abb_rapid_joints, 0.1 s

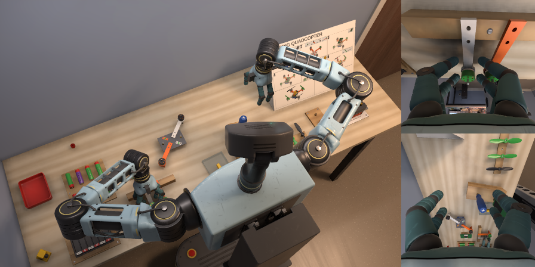R joints 103 69 -92 115 -81 97 47, 423 -281 269, 0 0 -100, -100 1 0, 85, tips 19 -51 131, 19 50 131, -19 51 131, -19 -50 131. L joints 72 64 -104 121 -93 81 -33, 272 235 46, -40 0 -92, 1 -100 0, 32, tips 19 24 131, 19 -24 131, -19 -24 131, -19 24 131. Torso joints 732. Base. Camera -225 320 1477, 42 -24 -88, -44 -90 3
T_ROB_R: MoveAbsJ [102.9,68.6,-91.8,114.7,-81.4,97.1,47.1], vmax, fine, tool0;
T_ROB_R: g_MoveTo 85.3;
T_ROB_R: Set_thumb [18.6,-51.1,131.0];
T_ROB_R: Set_index [18.6,50.5,131.2];
T_ROB_R: Set_middle [-18.6,50.6,131.4];
T_ROB_R: Set_ring [-18.6,-50.4,131.2];
T_ROB_L: MoveAbsJ [72.1,64.2,-104.3,121.2,-92.9,80.6,-32.6], vmax, fine, tool0;
T_ROB_L: g_MoveTo 32.1;
T_ROB_L: Set_thumb [18.7,24.5,131.5];
T_ROB_L: Set_index [18.6,-23.8,130.9];
T_ROB_L: Set_middle [-18.6,-24.1,131.3];
T_ROB_L: Set_ring [-18.6,24.4,131.0];
Set_torso [732.4];
Set_base [0.0,0.0,0.0];

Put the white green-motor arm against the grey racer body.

T_ROB_R: g_MoveTo 85.2;
T_ROB_R: Set_thumb [18.6,-50.9,131.1];
T_ROB_R: Set_index [18.6,51.3,131.1];
T_ROB_R: Set_middle [-18.6,50.4,131.4];
T_ROB_R: Set_ring [-18.6,-50.6,131.2];
T_ROB_L: MoveAbsJ [72.2,64.1,-104.9,121.1,-93.3,80.0,-32.5], vmax, fine, tool0;
T_ROB_L: g_MoveTo 32.7;
T_ROB_L: Set_thumb [18.7,24.4,131.5];
T_ROB_L: Set_index [18.6,-23.9,130.8];
T_ROB_L: Set_middle [-18.6,-24.5,131.2];
T_ROB_L: Set_ring [-18.6,24.3,131.0];
